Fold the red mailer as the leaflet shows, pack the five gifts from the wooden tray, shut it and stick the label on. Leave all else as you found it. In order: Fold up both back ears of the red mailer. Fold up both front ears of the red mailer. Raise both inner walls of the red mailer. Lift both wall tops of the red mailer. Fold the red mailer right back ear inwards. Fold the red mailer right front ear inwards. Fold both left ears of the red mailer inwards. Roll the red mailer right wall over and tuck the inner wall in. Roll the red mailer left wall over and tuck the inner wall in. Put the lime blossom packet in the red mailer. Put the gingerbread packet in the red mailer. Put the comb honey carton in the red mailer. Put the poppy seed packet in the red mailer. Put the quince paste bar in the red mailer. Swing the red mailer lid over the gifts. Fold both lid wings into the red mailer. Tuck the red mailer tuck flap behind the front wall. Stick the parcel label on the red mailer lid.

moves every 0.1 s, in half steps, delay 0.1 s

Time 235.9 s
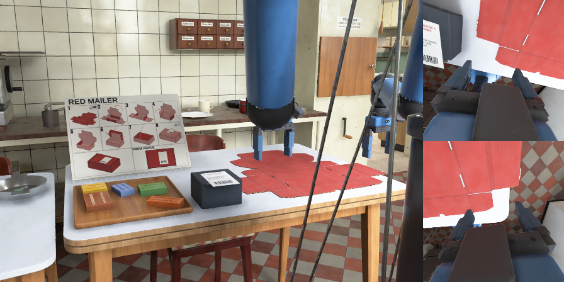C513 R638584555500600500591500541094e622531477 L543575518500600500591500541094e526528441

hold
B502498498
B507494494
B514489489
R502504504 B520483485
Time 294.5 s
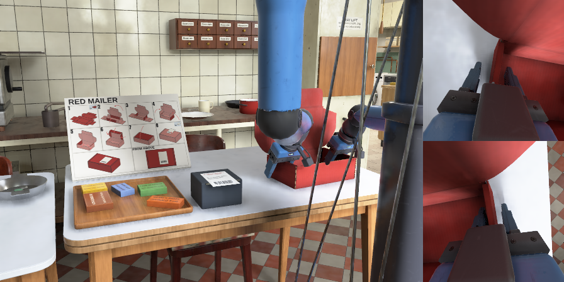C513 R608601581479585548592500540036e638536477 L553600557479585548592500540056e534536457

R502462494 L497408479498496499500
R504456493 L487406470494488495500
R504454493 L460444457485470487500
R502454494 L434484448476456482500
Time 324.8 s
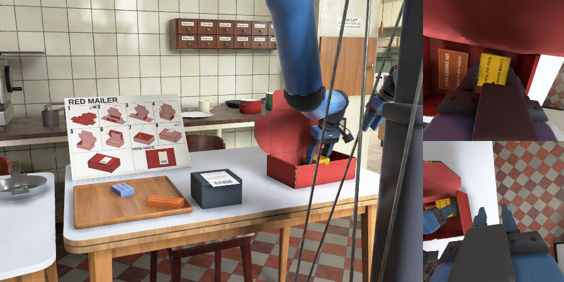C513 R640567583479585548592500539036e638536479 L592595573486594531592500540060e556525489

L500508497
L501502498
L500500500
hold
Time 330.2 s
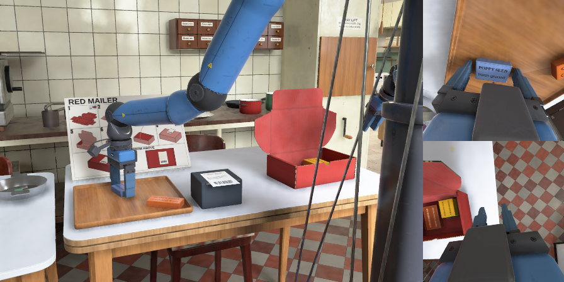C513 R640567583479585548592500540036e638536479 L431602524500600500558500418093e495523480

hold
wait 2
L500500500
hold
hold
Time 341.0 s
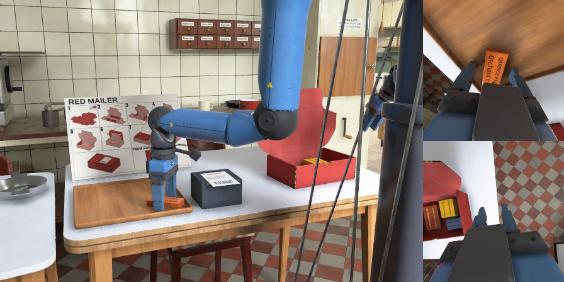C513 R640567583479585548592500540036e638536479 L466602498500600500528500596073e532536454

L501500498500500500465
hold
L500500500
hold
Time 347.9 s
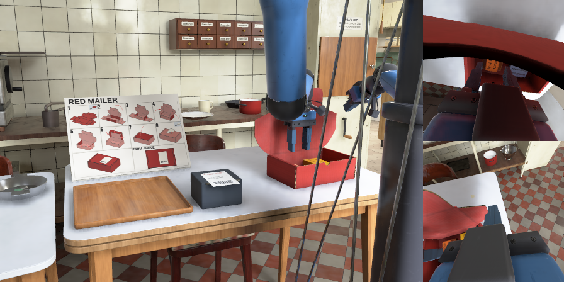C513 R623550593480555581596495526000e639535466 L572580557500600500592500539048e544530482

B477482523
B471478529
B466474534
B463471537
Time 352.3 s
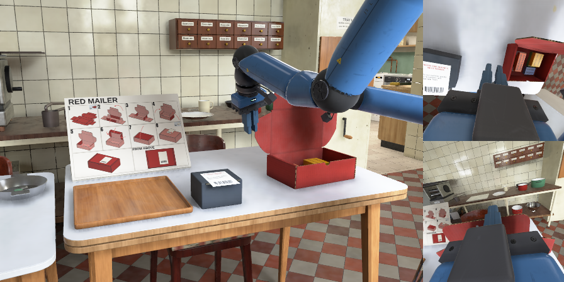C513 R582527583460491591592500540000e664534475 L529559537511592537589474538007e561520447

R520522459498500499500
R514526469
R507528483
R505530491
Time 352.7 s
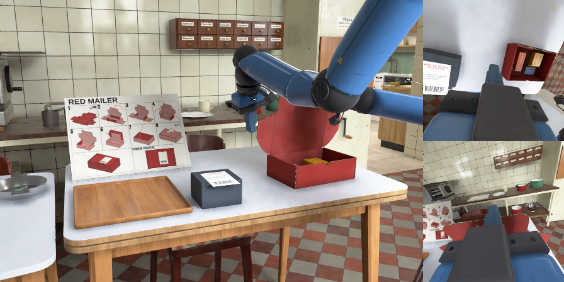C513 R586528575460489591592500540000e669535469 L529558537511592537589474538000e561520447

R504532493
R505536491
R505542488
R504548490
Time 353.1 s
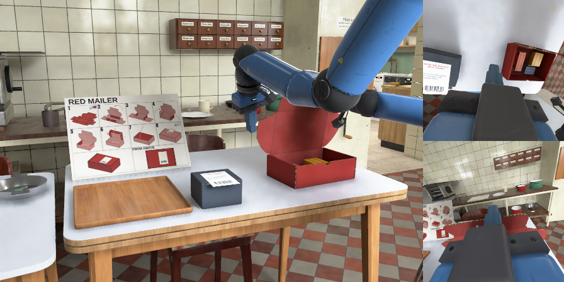C513 R588529572460488591592500540000e671535467 L529558536511592537589474538000e562520447

R504546493
R505542491
R505540488
R505540491
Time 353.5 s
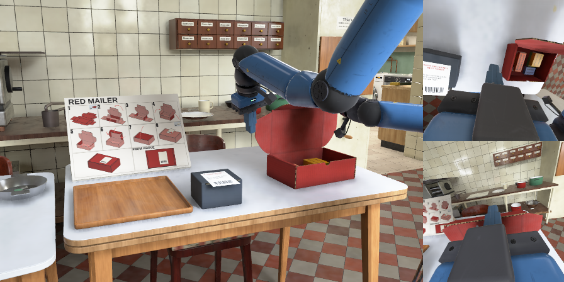C513 R589538569460490591592500540000e674536465 L529559537511592537589474538000e561520447

R501538496
R498538506
R492536515
R490532520
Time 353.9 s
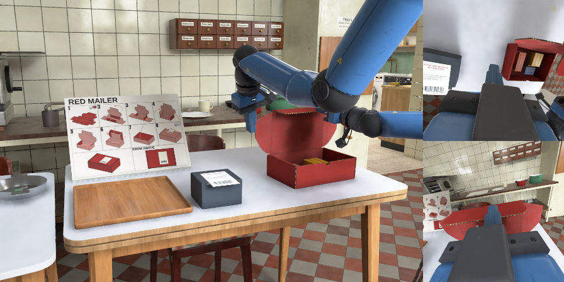C513 R589545568460490591592500540000e673536465 L529559537511592537589474538000e561520447

R491528522
R495522517
hold
R504482495493500496500
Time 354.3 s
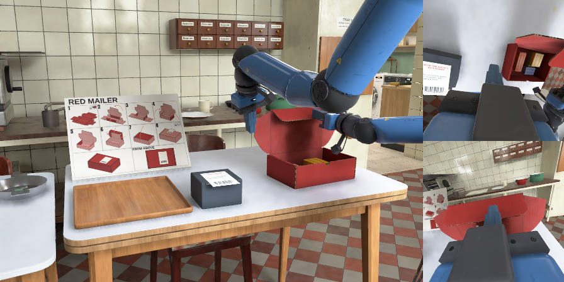C513 R587551572460490591592500540000e670535469 L529559537511592537589474538000e561520447

R506456490487502494500
R501454496484500494500
R496464507481500491500
R495468514480500490500 L500500500
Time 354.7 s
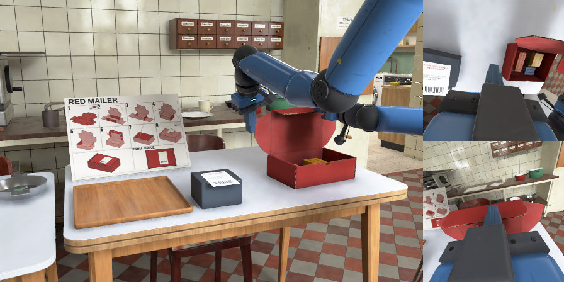C513 R588544571460499592592500540000e672536466 L529559537511592537589474538000e561520447

R492470515480500490500
R490478520475500489500
R481494539466500484500
R474508557459500480500
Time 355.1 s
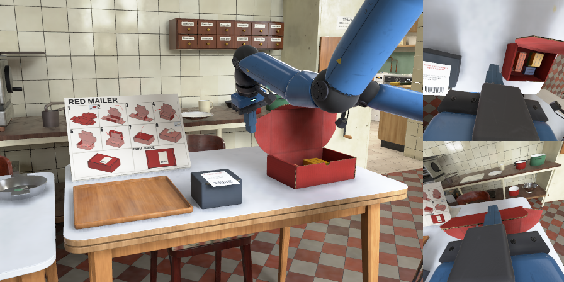C513 R587538575461518590592500540000e669535469 L529559537511592537589474538000e561520447

R470528559456498480500
R472548553456498480500
R488544526465500485500
R502528494478500491500
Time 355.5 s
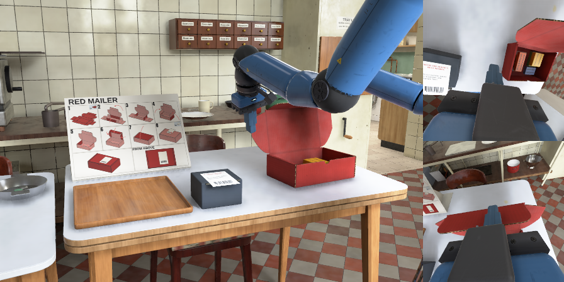C513 R581543587466551579592500540000e655530485 L529559537511592537589474538000e562520447

R515514468487500494500
R525510450488500495500
R527516442488500495500
R526522443491500495500
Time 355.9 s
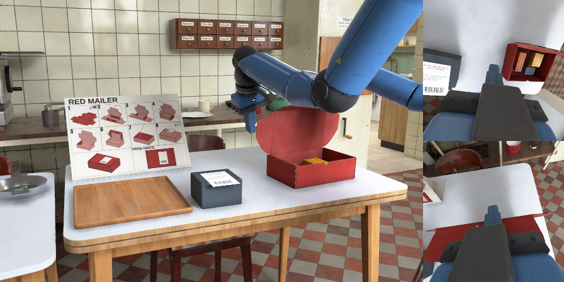C513 R583548582468563571591500540000e656531484 L529559537511592537589474538000e561520447

R525528447491500495500
R524534449491502495500
R521536455493502496500
R519534461494500498500
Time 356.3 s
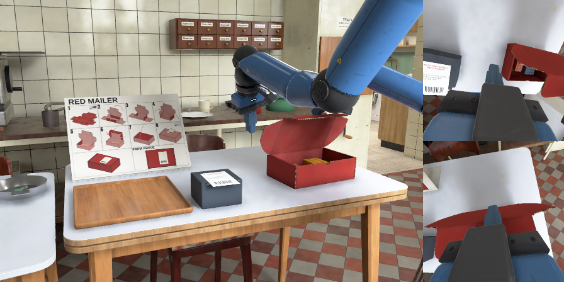C513 R588552571470568567591500540000e661533477 L529559537511592537589474538000e562520447

R512524474
R506514487
R496484510497500500500
R487450533496500499500
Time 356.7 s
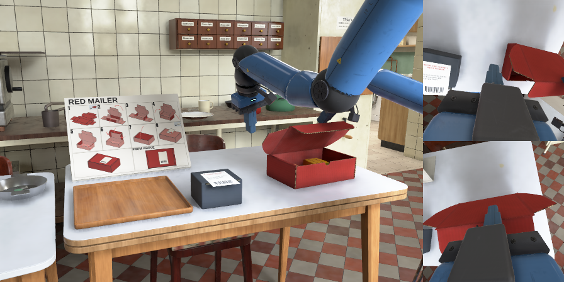C513 R591558564472570565592500540000e665534473 L529559537511592537589474538000e561520447

R510432538493500496500 L501500508
R548436527486500495500 L504500520
R577456525481500497500 L507500525
R589480533479500500500 L510500525
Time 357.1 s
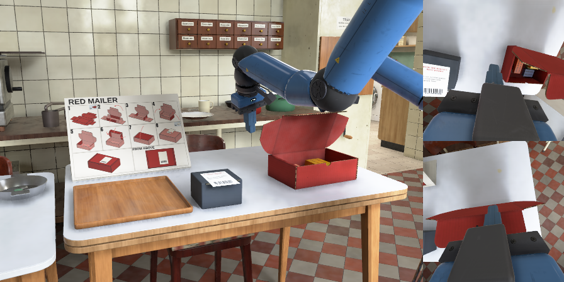C513 R594546570473575560592501540000e660532481 L529559539511592537589474538000e561519449

R592498541476498503500 L510500525
R591510542475498504500 L510502525
R585518543475498504500 L509504526
R579524546475498504500 L507504525
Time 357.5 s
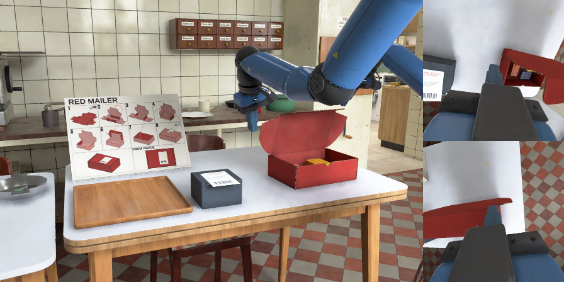C513 R615544578470584545591510541000e664531488 L532559545511592537589474538000e561516453

R557544547472498505500 L509506524
R525568544469496505500 L510504525
R498566536473496503500 L508504521
R482546527484498500500 L505502515
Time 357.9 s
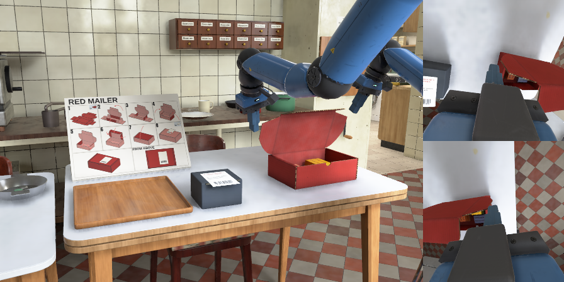C513 R627554588466591525589523539000e667527500 L534561550511592537589474538000e561513457

R481524513493498499500 L502502507
R490506502498500499500
L501498498
hold
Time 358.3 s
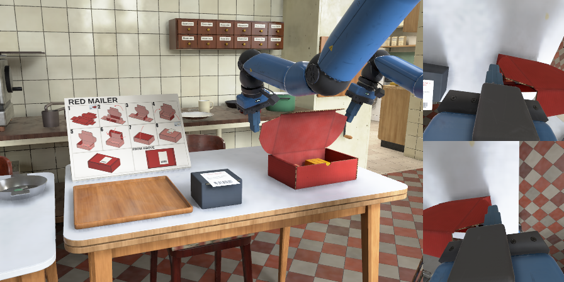C513 R624561592465592517588526539000e665524507 L534561553511592537589474538000e561512459

hold
hold
R499502502
R499500502
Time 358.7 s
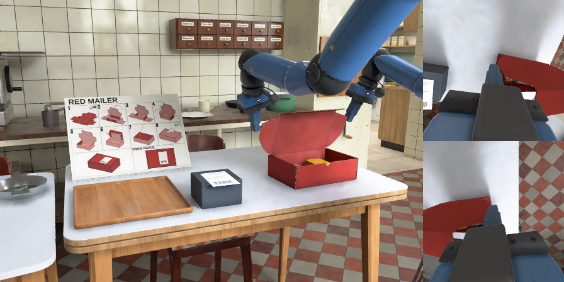C513 R624561592465592517589526538000e665524506 L534561553511592537589474538000e561512459

hold
R500498500
hold
hold
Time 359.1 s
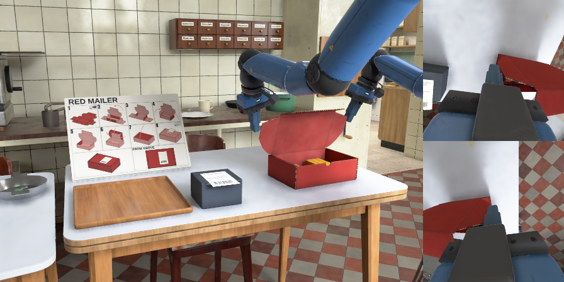C513 R624561592465592517589526538000e665524507 L534561553511592537589474538000e561512459

R509500487500502500500 L503500497500504500500
R514502475500506500500 L507500495500506500500
R504502477 L513500501500504500500
R489498488500502500500 L517500505
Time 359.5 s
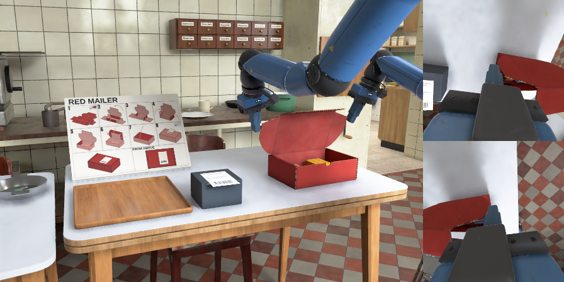C513 R625561590466592518589526536000e666525504 L535561552512592537589474536000e561512458

R485500492 L514500505
R490502494 L511502502
R498504490 L510502495
R500504484 L513506488
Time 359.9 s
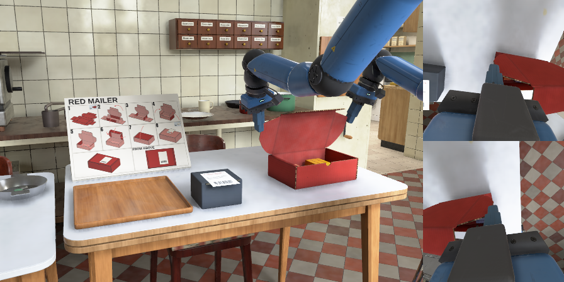C513 R623561587466592518590526536000e665526502 L538561553512592537590474536000e563513458

R502506480 L516506485
R500508476 L517508483
R498510472497498500500 L523508483498502499500
R494510468496498499500 L529510483497502497500
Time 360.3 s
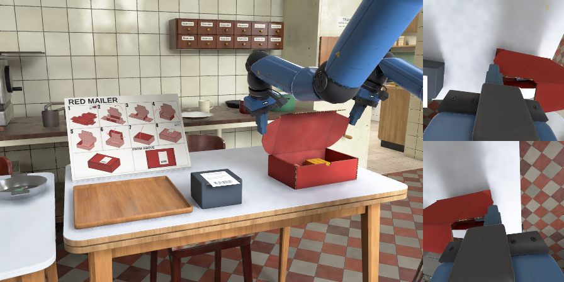C513 R624563584467592519590525535000e666528498 L540563550511592537590475536000e564516455

R482512457494498500500 L544510483495502496500
R470512450494498500500 L559512488495502496500
R465510456496498499500 L556512496495502496500
R464508465496498499500 L550508501
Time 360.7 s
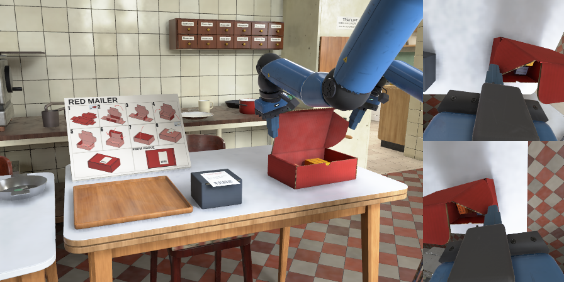C513 R621565575467593516590526535000e666530493 L548565546513593534590475536000e569519452

R469506475494498500500 L541506504497502497500
R476508485496498499500 L532508506495502496500
R487522491496498499500 L517522505494502498500
R497540495496498499500 L507540498496502499500
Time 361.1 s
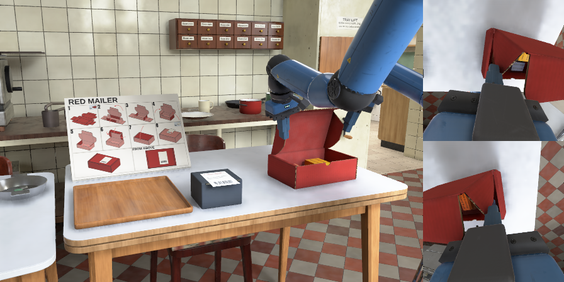C513 R614567569468594512590525536000e664530491 L557567546515594530590474536000e572520452

R501544496496498499500 L504544495497502497500
R502540494496500499500 L502542494497502497500
R504538493 L502538491
R505536488 L503536487
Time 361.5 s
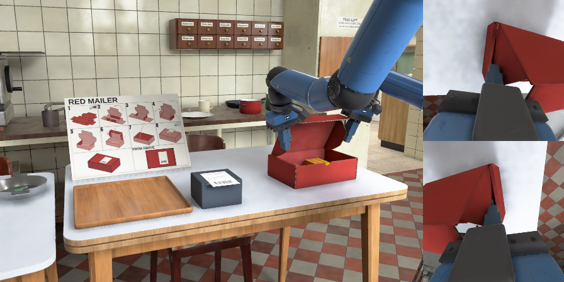C513 R615576568469595509590526535000e664531490 L558576545517595527590474535000e572520453

R509534484498498499500 L506534481497500500500
R511534478496498499500 L507536477496500499500
R512532481 L506534478
R513526488 L500528484
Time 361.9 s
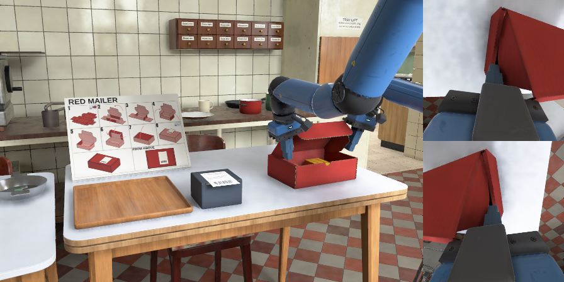C513 R616582564469595508589526536000e666532487 L559582541517595527590474535000e573522449

R527504503 L498522493
R541486514501502498500 L498520496
R528486511503502500500 L498518496
R509496502
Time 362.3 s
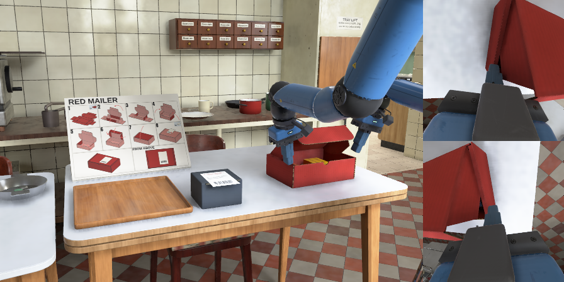C513 R623583564469595509590526536000e668533485 L559585539517595527590473535000e573523447

hold
R497502503
hold
hold
R497500503
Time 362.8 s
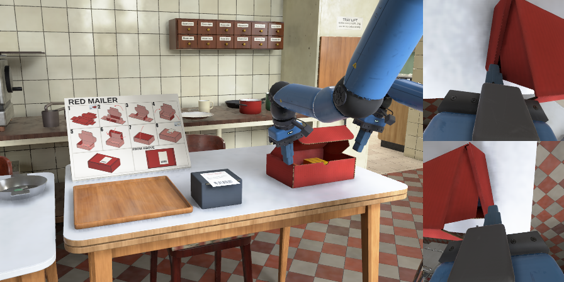C513 R624582564469595509590526536000e669533484 L559585539518595527590473535000e573523447

hold
R497502503 L498518496
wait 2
R510476504506492500540
R522450506513484498540
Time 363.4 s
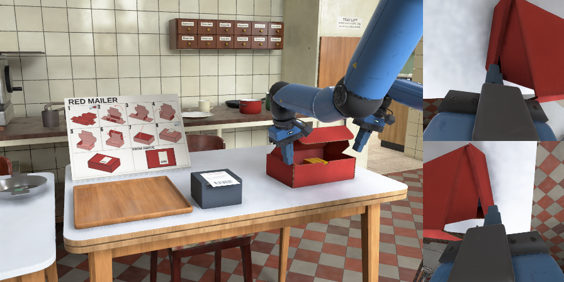C513 R624582564469595509589526537000e669533484 L559585539518595527590473535000e573523447

R516444500519466490540
R501450496523450486540
R494456492524444484540
R491460492526444483540
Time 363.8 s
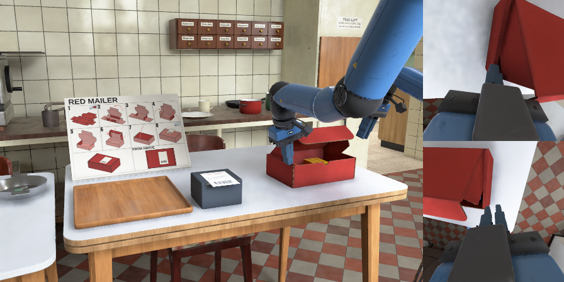C513 R627570563472595515576511564019e669533482 L559585539518595527590473535000e573523447

R487462491524442481534
R482464490524442481500
R477470490523444480500
R470476489521444479500
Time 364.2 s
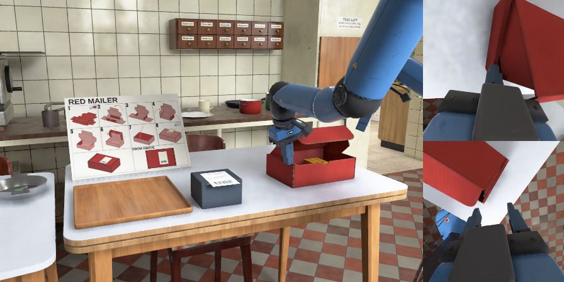C513 R624561561478595523540488591060e669534480 L559585539518595527590473535000e573523447

R461482487521444476500
R452488485521444476500
R444492482521444476500
R433494479518446476500
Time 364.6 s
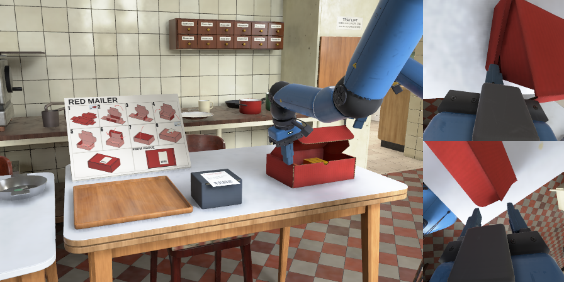C513 R615557557483594530494469595060e666534479 L559585539518595527590473535000e573523447

R419502474513460482500
R407508472509478489500
R419510477504490495500
R444510482
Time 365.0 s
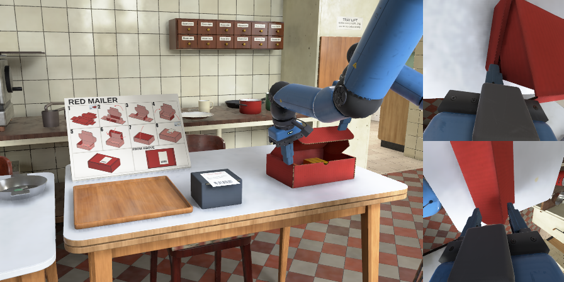C513 R597557551487593535466462586060e659532480 L559585539518595527590473535000e573523447

R470506492
R490502499
hold
hold
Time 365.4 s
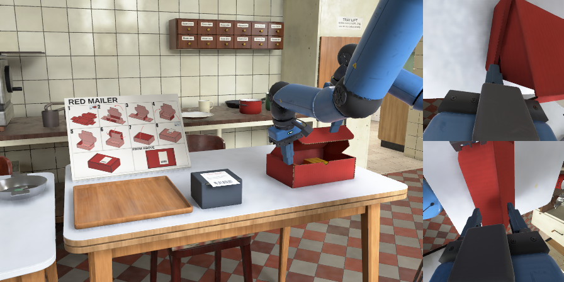C513 R592558549486593535466462586060e656532480 L559585539518595527590473535000e573523447

R492516515
R488532526
R488534526500502500500
R491532519
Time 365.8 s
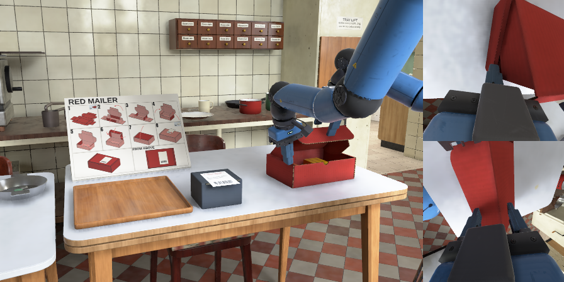C513 R590562553486593535466463586060e655531482 L559585539518595527590473535000e573523447

R494532513
R494534510
R494532513
R492528515
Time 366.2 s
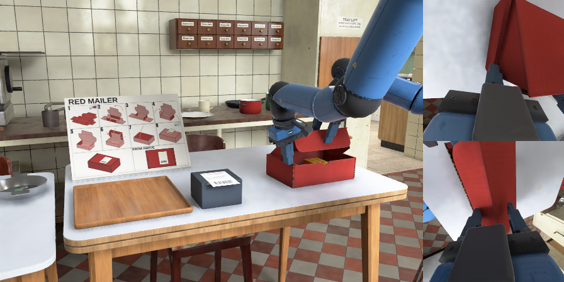C513 R589568555486593535467463587060e655531482 L559585539518595527590473535000e573523448

R495516512
R496506507
hold
hold
